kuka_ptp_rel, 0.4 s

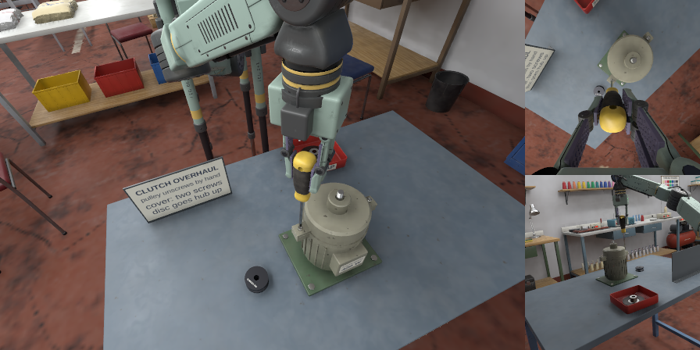R joints 28 114 -77 52 -78 114 -104, 830 2 335, 0 0 -100, 73 68 0, 31. Torso joints 616. Base. Camera 1074 -124 628, -66 16 -74, 32 95 -8

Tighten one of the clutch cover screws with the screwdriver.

PTP_REL {A1 0.41, A2 -0.88, A3 0.05, A4 1.16, A5 -0.31, A6 -0.63, A7 -4.49}
GRIP(21.7)
